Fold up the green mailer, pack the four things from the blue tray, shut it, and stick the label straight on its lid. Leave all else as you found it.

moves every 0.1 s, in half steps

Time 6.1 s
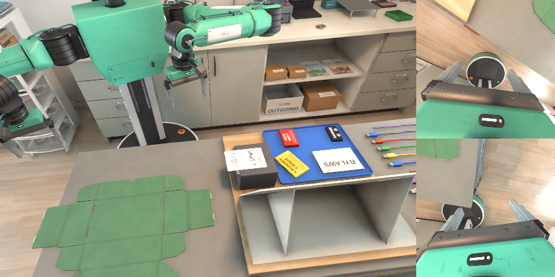C545 R362637379500600500410500456110e277596413 L478626421500600501410501456110e550583479

R500498503 L500498503
B500503494
B499512480
B499524462
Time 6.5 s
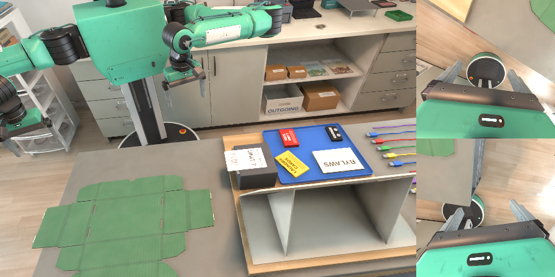C545 R358637382500600500409500459110e276596417 L476626419501600501409501459110e550583477

B499534447
B499540438
B499540436
L500500500 B499537441
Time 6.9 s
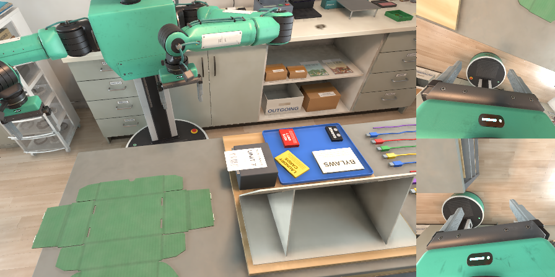C545 R350636399500600500403500475110e274596446 L473626415500600500403500475110e555583460

B499529454
R500500500 B499518471
hold
hold
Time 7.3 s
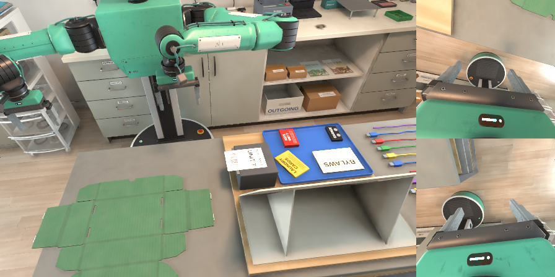C545 R348636406500600500402500482110e275596463 L471626413500600501402501482110e556583449

hold
hold
hold
hold
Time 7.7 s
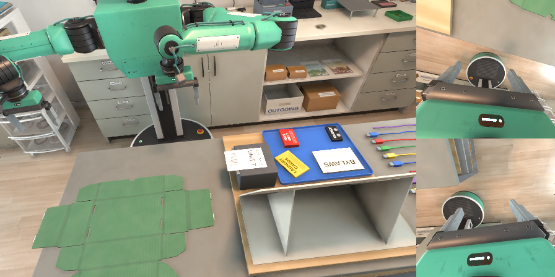C545 R347637406500600500402500482110e275596462 L471626413501600500402501482110e555583450

hold
hold
R517498483503510497497 L493500501497512497500
R537496463506522495493 L484500500495524494493
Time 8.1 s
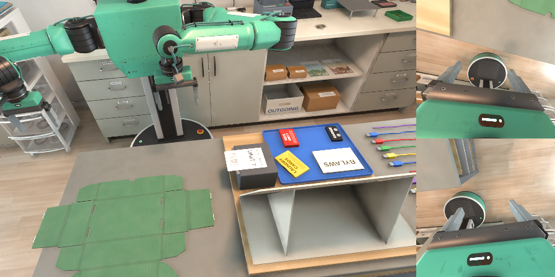C545 R349636403501600501401502487103e276596461 L470626414502600499401502488110e555583449

R559498439509536492500 L476500496491536489500
R571498425514544492494 L471500495490544488494
R581496416515550490500 L463500496489550486500
R585496411514552489495e568500406 L459502497487554484495
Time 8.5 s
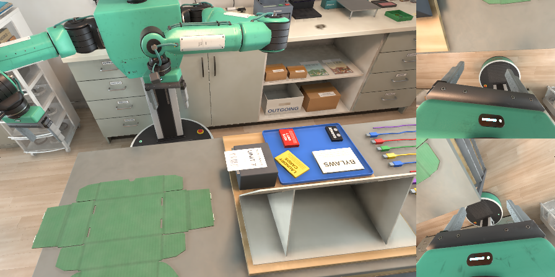C545 R364636387510599510402508519092e286597442 L463627412510599490402511519093e548581444

R586496410514552489500e572498411 L458502498486556483500
R588496408514554489495 L456500500487556484495
R588496408514554489500 L453498499487556484500
R588494406513554487494 L450498499487554484495
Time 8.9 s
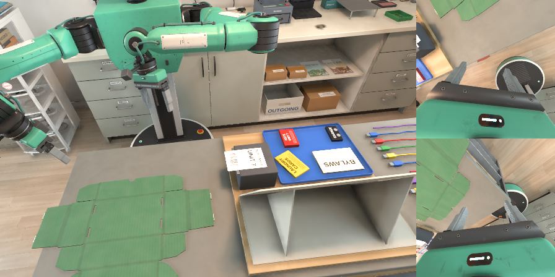C545 R382636367522596515417511555081e302597426 L453627411514596476420525554083e538578438

R588494406513554487500 L449500500487554484500e452484479
R588496406514556489495 L448502503487554484495e458482483
R588496406514556489500 L450502505487556484500
R588496406514556489495 L448506506486556486495
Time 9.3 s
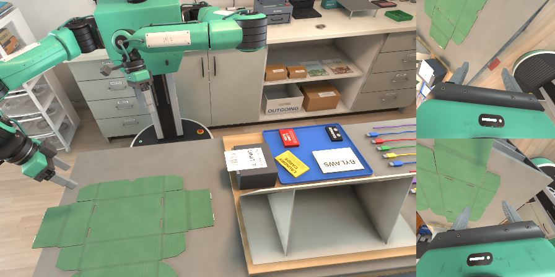C545 R397635350534593514442509581076e320598413 L443628411514592464446537575078e529574435

R588498406514556489500 L448512506485554484500
R590500407514554489495 L448520506482552484497
R590516411511550488500 L454536504480546485500
R586536422510542490500 L463552502479538486500
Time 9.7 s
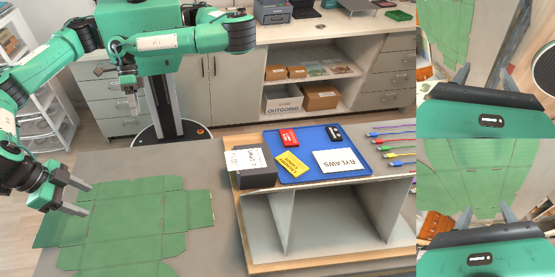C545 R418638329547588508480501598066e342599404 L432634412507585447485553583070e520574431

R573564444505528493500 L479558499480522491500
R556580468500514497500 L493558501482508497500
R539578484 L500548500486500499500e488522492
R527560491 L500536500490500500500e491516495
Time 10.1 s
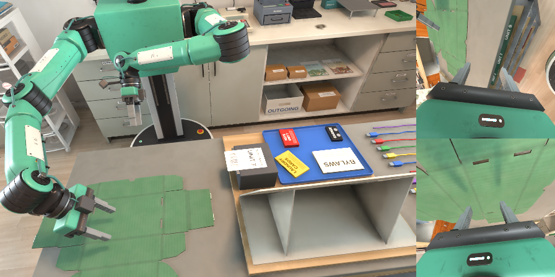C545 R429653322550587506489499599066e358606402 L430645411507578437492563577070e515579429

R514532499 L500518500494500499500
hold
hold
hold
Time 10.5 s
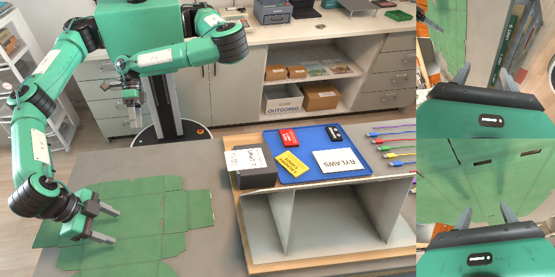C545 R430656321550587505489500599066e360607402 L430647411507577436492564576070e514580428

R501498502
hold
L503498503
L503496503
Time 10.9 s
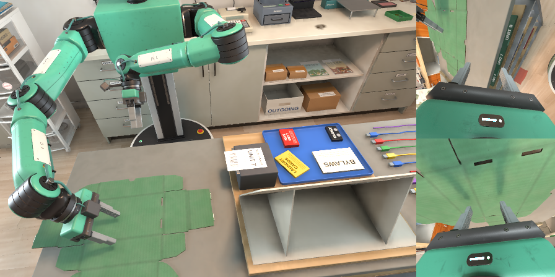C545 R430656321550587505489500599066e360607402 L430647411507577436492564576070e514580428

hold
hold
hold
R503512500 L503504503
R505528496 L503510503
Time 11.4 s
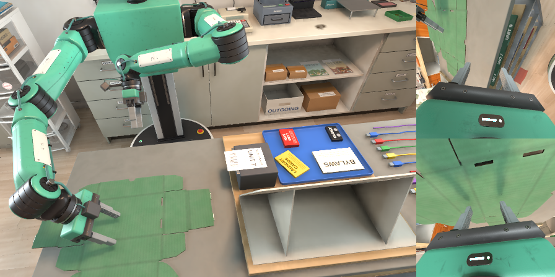C545 R430658321550587505489500599066e361608402 L430647411507577436492564576070e514580428

R508538494500502500500 L503516503
R506534498 L503520503
R500520523 L503522503
R493518552 L503526503
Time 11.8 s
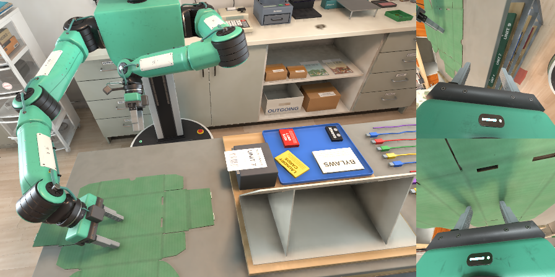C545 R431661322550586504490501600065e362610402 L431652412506577436492564576070e514582428

R489518573e408514510 L501528502
R488518584 L501530502
R489518588 L502530499
R489518588 L505530496
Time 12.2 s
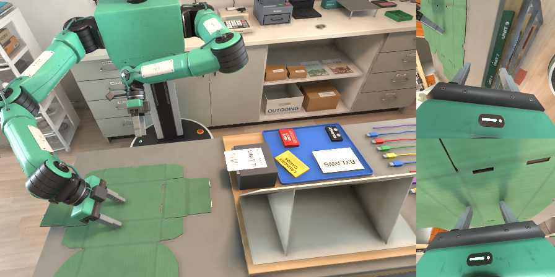C545 R428661337551586504491501600065e343611405 L431658411507577436492564576070e513587427

R491518587 L504524492
R489518588 L502522490
R489518588 L502518490
R488518587 L502516490
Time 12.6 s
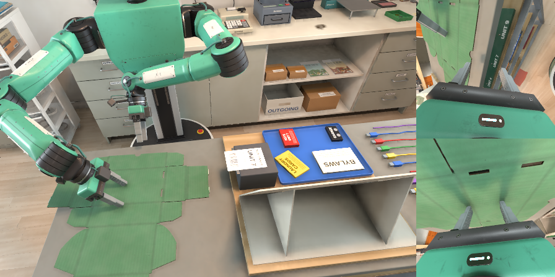C545 R426661351551586504491501600065e329612410 L431663410507577436492564576070e514590427

R490518583 L502512493
R491518574 L502510493
R495518551
L502502499
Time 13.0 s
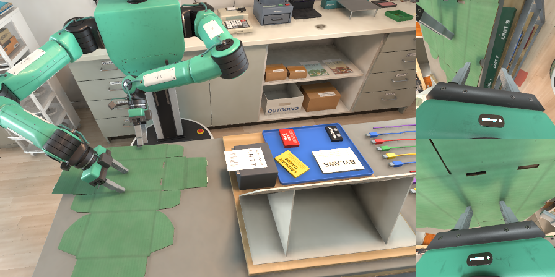C545 R425662363551586504491501600065e321612414 L431665408507577436492564576070e514591427

hold
hold
R503504500 L501498502500502500500
R503492487503500503500 L504496502
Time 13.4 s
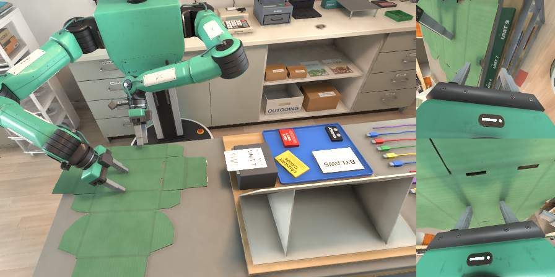C545 R425662363550586504491500600066e321612414 L431665408506577436493564576070e514592427

R508490468501508502500 L506496501498502501500e507492502
R512496457500514500500 L504498502498504501500
R507512471498510501500 L503498503
R504524489 L504498502500504500500
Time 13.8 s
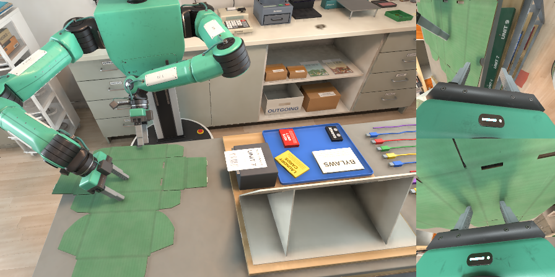C545 R426662356550586502497500600065e325612412 L432665408505576436494564576070e515590427

R500520500498502501500 L504496502
R500520503 L506498501500502500500
R497520513 L504500499500504500500
R492520525
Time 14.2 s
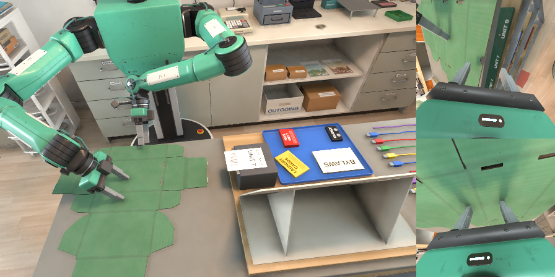C545 R426662356551586500498501600066e324612412 L433665408503576436496564576070e517590428

R490520536 L503498500500504500500
R488520543 L503496503
R490520542 L504496502500502500500
R490520539 L504498502500502500500
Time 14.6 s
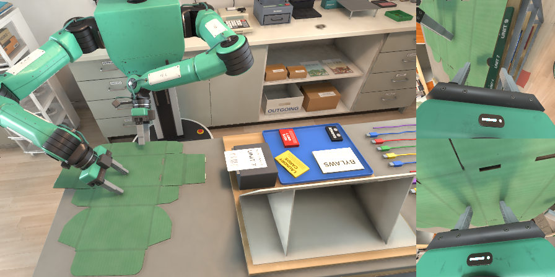C545 R424662362551586500499501600065e320612414 L433664408502577436498564576070e518589428

R494520531
hold
hold
R499520508503498503500
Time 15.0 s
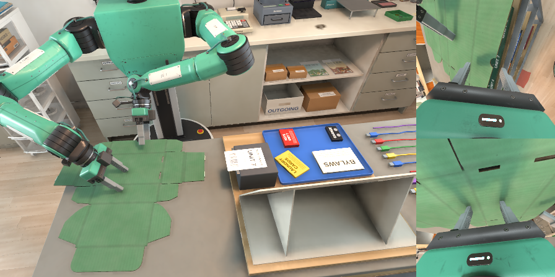C545 R424662364551586500499501600066e318612415 L433664408502577436498564576070e518589428

hold
hold
R499518508 L504490486500502500500
R499516508 L508482475500504500500
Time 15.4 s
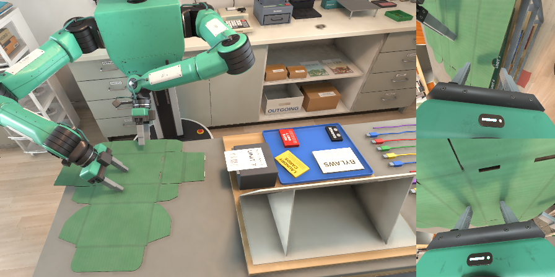C545 R424662364551586500499501600066e318612415 L434663406501576436499564576070e519589429

L508472475
L504468486501502502500
L504462489503500507500
L505458483505500516500
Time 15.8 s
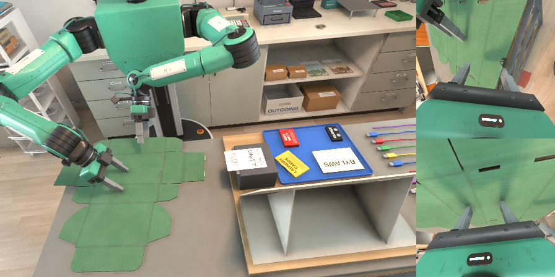C545 R424662364551586500499501600066e318612415 L435658404499578437499563578072e523585430

L507460477510502525500e561494525
L509464470516502533500e572502532
L508470462520504541500
L509474457521506545500
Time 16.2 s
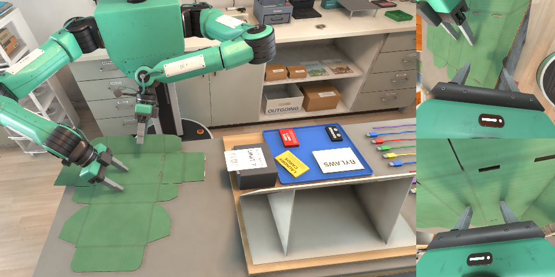C545 R424662364551586500499500600066e318612415 L435650397476582449486549586071e537586436

L510480448516504541500
L509484444508502532500
L506494441502502519500
L503502441499500508500
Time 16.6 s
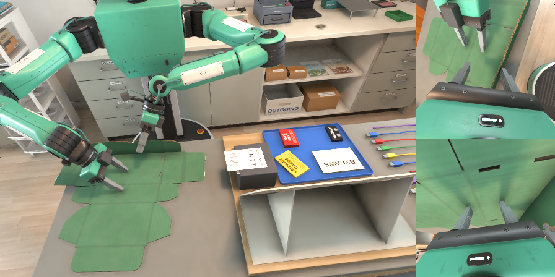C545 R424662364551586500499501600066e318612415 L436648386459580455479540589071e546592441

L503514446
L503522456e484508490
Re503500497 L503518472e490504490
Le495504497
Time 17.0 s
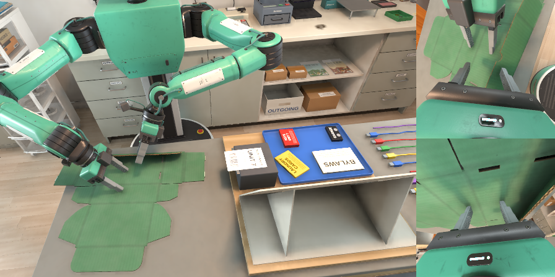C545 R424662364551586500499501600066e318611415 L437651379459579455479540589071e544593440

hold
L502500499
L503490513
L502480532499500498497
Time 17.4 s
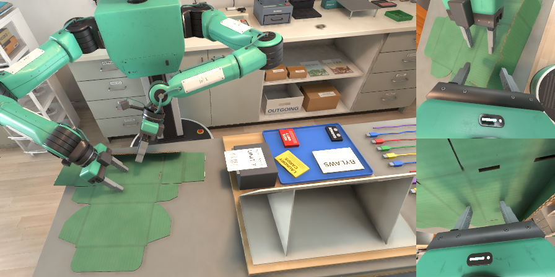C545 R424662364551586500499501600066e318611415 L437650381459579454479540589071e544593440

L503484549505502496500
L505496557512504490491
L515516550529510479500
L521532539546518471485
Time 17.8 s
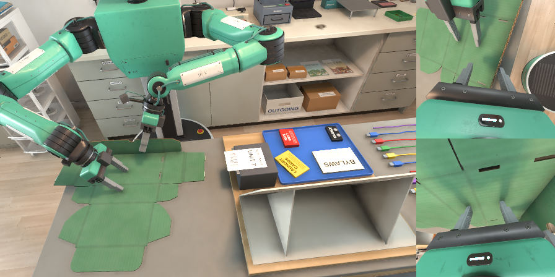C545 R424662364551586500499501600066e318611415 L439650391466588468487529595050e545589441

L520532528549518471500
L517526525541514475476
L512518521531510480500
L511512517523506484476
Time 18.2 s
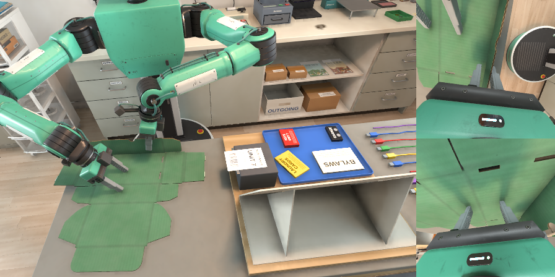C545 R424662364551586500499501600066e318611415 L442655395478597494498506600020e538587437

L506506511
hold
R499516508 L504502505502500499500
hold
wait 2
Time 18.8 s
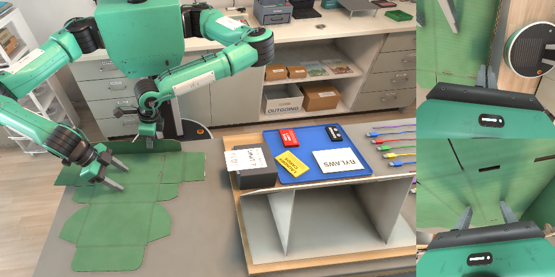C545 R424662364551586500499501600066e318611415 L442656396482598499500501600003e536587436

R482494507502500499500
R467470506502500493500
R446436503502502483500
R436410500504504479500 L501498504502498499500
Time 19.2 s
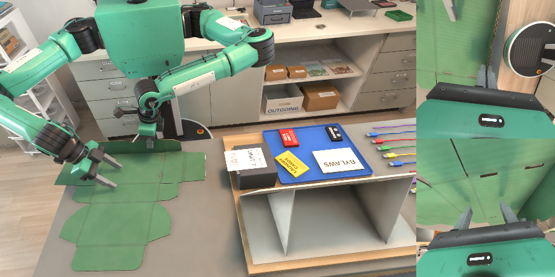C545 R417656365556583501499499600066e311610419 L443656396482598500500500600003e536587436

R425400493510506477500 L503476503508500501500e497488500
R423398485518508478497 L506448501515500503500
R421406469535512477500 L507426499521502506500
R422412458552516479500 L507418502523502507500
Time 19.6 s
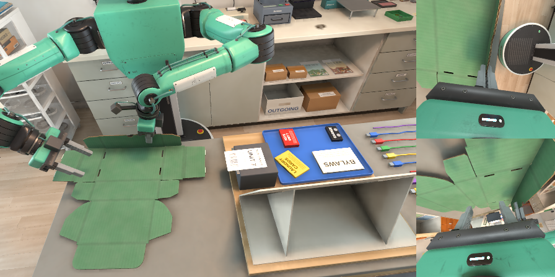C545 R401636362569572507505486599063e302607426 L443647396480598509500490600003e536584436

R423416449566518480500 L508414501525502508500
R427424448575520481497 L507414502525500508500e486480496
R440458458589528482500 L508412504526500507500e487480497
R457494473603536484500 L507412505526500507500e483482495
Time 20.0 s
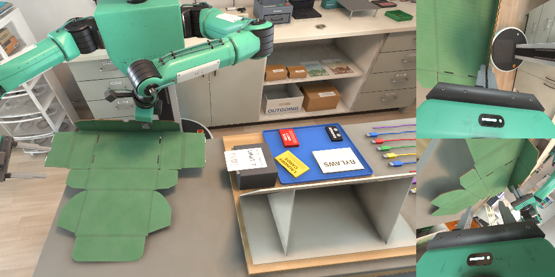C545 R386621351581550529513436576060e307606422 L445629396475593527502473596002e534580436

R476532486614540488500 L505420503523500507500e483486495
R489550493613540491500 L504432502519500505500e483490495
R497556500606538491500 L505458503513502503500e486492496
R500552503595534493500
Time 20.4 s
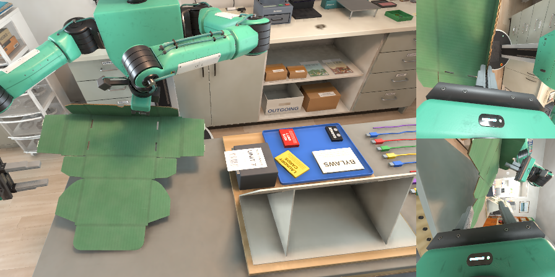C545 R382630349594517531517402503060e308615423 L445616396472588540503460592002e531577435

R501542504576528492500
R501530502556520496500
R501516502530510499500
hold
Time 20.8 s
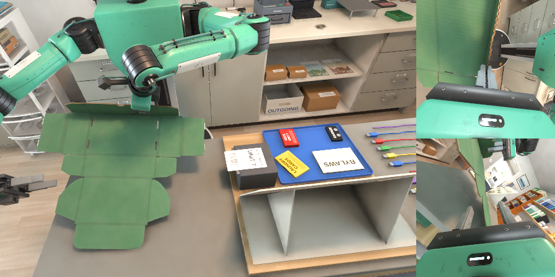C545 R382637349598503521511409459060e305621427 L445616396473588540504459591002e531577435

hold
hold
hold
hold
R502494506 L501498502
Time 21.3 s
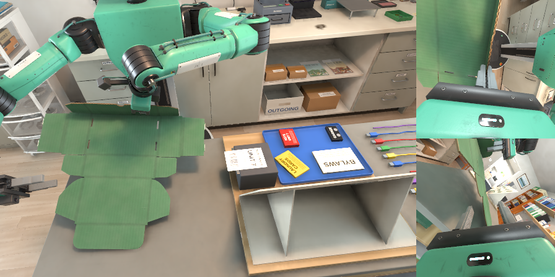C545 R382637349598503520511409459060e305621427 L446616396473588540504459591002e531577435

hold
hold
hold
R526500510502500499497e506498495
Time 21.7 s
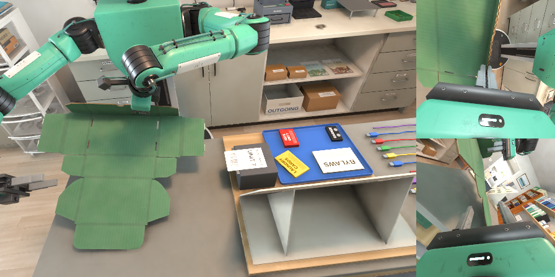C545 R382637349598503520511409459060e304620427 L445616396473588540504459591002e531577435

R552504520
R574506528504502499495
R579508531504502499485
R577506528503502500500
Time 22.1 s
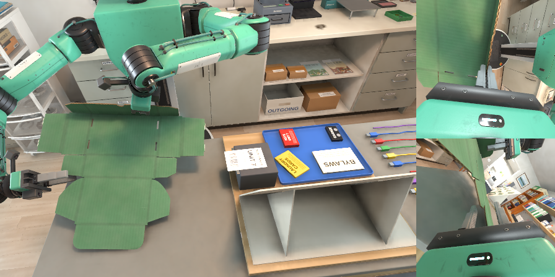C545 R397639354598501520510410457042e305621427 L446616396473588540504460591002e531577435

R567504523501502502488
R557500516
R546498512500500500470
R528498509
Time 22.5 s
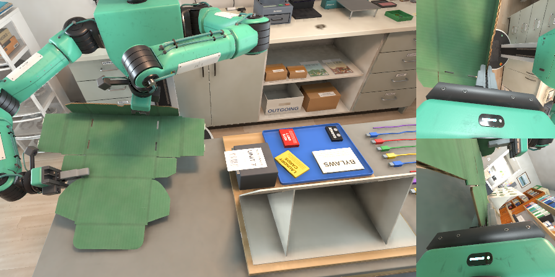C545 R408639357598502519510411456003e307623426 L446616396473588540504459591002e531577435

hold
hold
L500498503498500501537
hold
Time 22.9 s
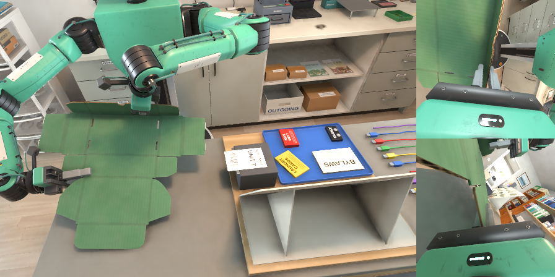C545 R408639357598501519510410457003e307624426 L446616396473588540504459591023e531577435

hold
hold
L501496502
L508480494
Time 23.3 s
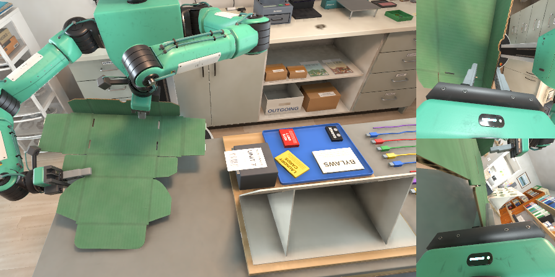C545 R408639357598502519510410457003e307623426 L446615396473588540504460591040e531577435

R501498502499500498500 L512460483498498501494
R502500499483500495500 L515444465487496497500
R503502497465500492500 L513442449472494491484
R502504496454500491500 L497462436453488484500e478442508
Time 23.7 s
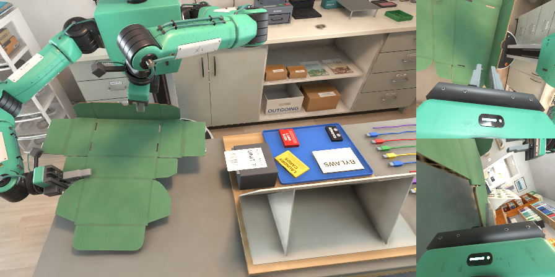C545 R408640356598501519506404471003e308625426 L448605387475593527499472596021e529571436

R502504496451500491500 L485488430437482479488e484442513
R502502493448500490500 L478510428427482477500e486452511
R504504492450498492500 L478522425426482475493e481462508
R505506491449496495500 L481538423430484477500e473476499
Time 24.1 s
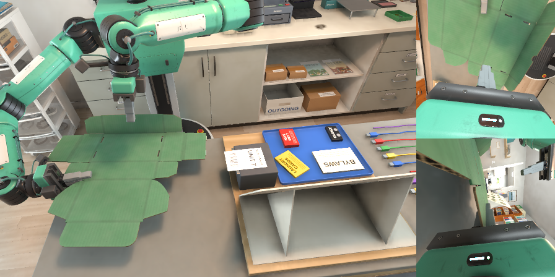C545 R409642354598502519501400508003e310628425 L443607371491597477486522597000e526560438

R504506489451494496500 L486550422437488479500e468490492
R506504488449494497500 L493562431451492483500e469506487
R507506489449494497500 L498566440462496487500
R507506492449494497500e518498488 L501568448469498487500
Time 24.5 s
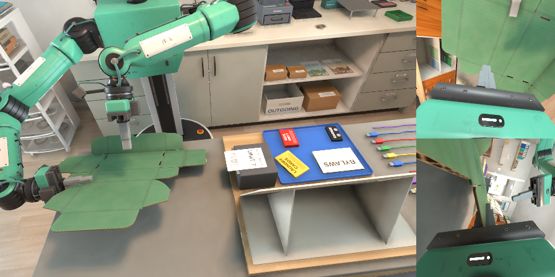C545 R409643352597509522498410543003e314629423 L442620357503584446486554583000e520560436

R505508493451494496500 L501568450473498489500
R502510493449494497500 L502560458477500490500
R503514495449494497500 L502546465481500492500
R505514496446494497500 L502526483
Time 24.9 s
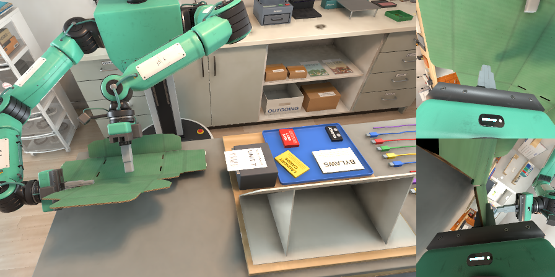C545 R410646350596515522494430571003e316629422 L442631348509575434490566574000e515566432

R504514499445494496500 L500508497
R503512500447494494500
R503510503447494494500
R502508509447496494500
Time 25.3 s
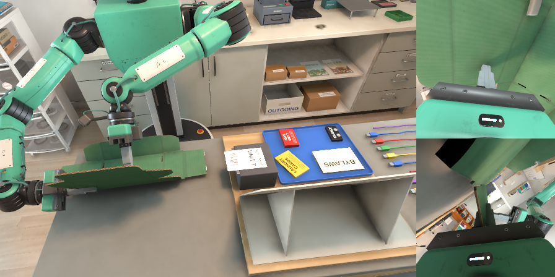C545 R410649350596519520489461592003e317632422 L442632348509575434490567574000e514566432

R499506514447498494500
R498504520448498493500
R498506523448496493500
R499506524448496493500
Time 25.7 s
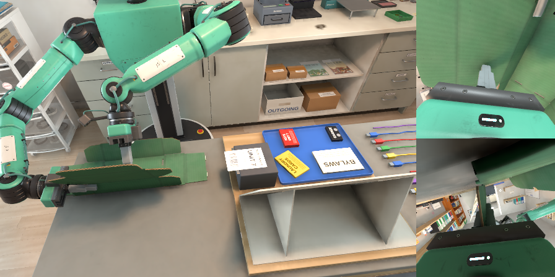C545 R410650352597521513489491599004e312635427 L441632348508575434490566574000e514566432

R500504523452494495500e487510516 L507496502497498500500
R501502517469494497500 L519496518
R500502510489494499500 L536494538
R501502502508496501500 L559496558504500505500e569484529
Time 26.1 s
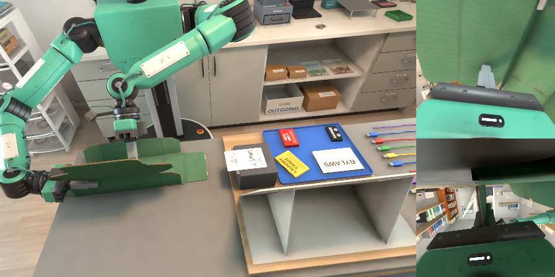C545 R410650355597521510487512598003e309636430 L446631354508574434490567574000e518565433

R502500493520498502500 L577498569510504512500e598490542
R502500493517498502500 L593506561525508531500e632520555
L602516546540512550500e648554566
L603520532548514559500
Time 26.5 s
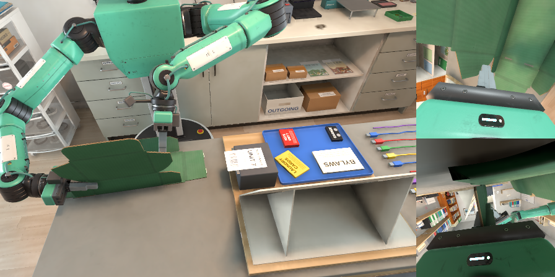C545 R410650353597521513486502599003e311635428 L464633365485586451480546586000e543568444

L595518526546516560500
L579514521539514551500
L561510515529510539500
L532504510515506521500
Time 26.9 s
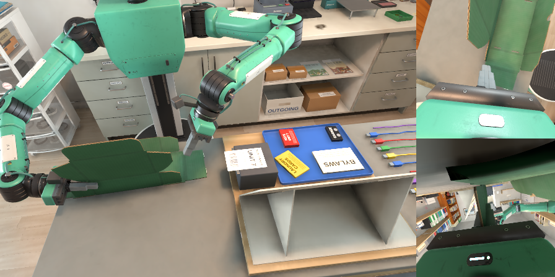C545 R410650353597521513486502599003e311635428 L479636368453585475478516596000e562584455

hold
L500498503501500502500
hold
hold
hold
